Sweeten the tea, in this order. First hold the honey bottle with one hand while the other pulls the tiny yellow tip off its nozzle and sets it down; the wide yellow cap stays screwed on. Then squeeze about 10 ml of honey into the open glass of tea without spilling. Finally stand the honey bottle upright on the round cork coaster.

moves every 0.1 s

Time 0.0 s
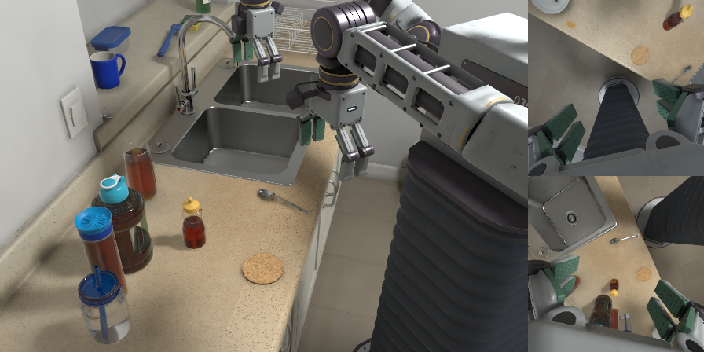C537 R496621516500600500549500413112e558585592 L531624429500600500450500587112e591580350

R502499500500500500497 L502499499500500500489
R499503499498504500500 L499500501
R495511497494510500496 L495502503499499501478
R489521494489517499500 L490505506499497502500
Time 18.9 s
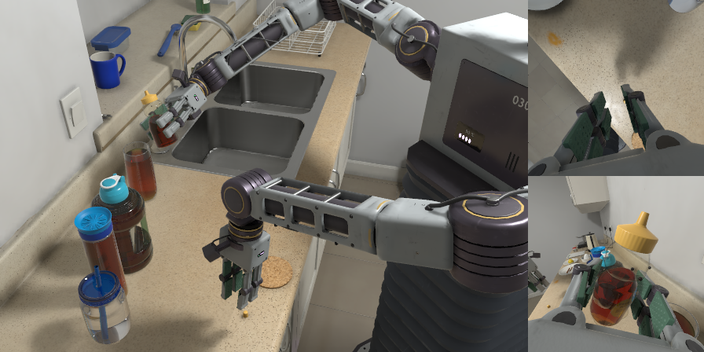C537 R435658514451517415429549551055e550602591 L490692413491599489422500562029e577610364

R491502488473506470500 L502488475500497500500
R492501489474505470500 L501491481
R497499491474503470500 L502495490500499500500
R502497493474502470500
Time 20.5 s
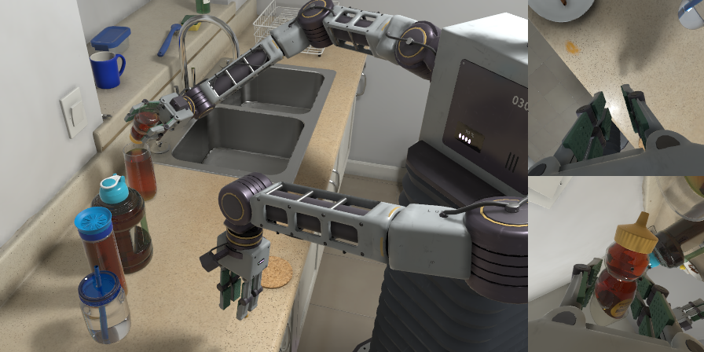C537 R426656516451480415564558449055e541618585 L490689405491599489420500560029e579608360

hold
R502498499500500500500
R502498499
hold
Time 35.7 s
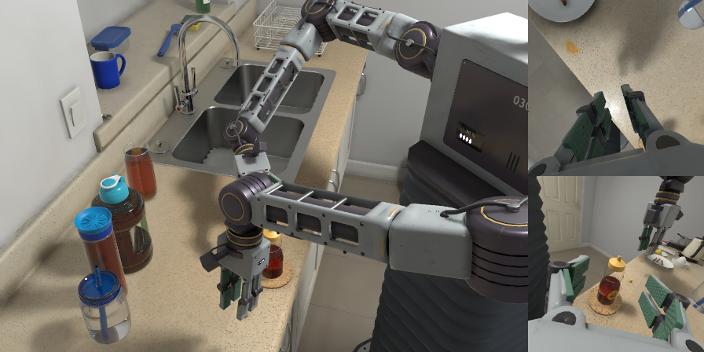C537 R500687473524526407403501475089e543615588 L490689405491599489420500560029e579608360

hold
hold
hold
hold
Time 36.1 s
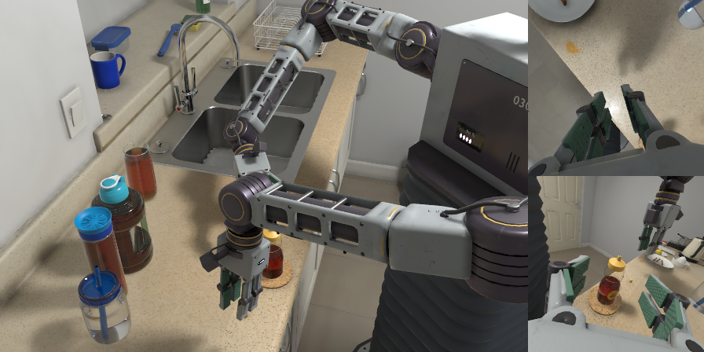C537 R500687473524526407403501475090e543615587 L490689405491599489420500560029e579608360

hold
hold
hold
hold
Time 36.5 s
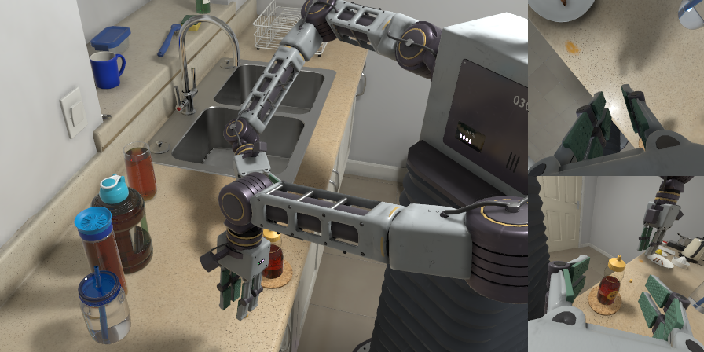C537 R500687473524526407403501475090e543615587 L490689405491599489420500560029e579608360

done
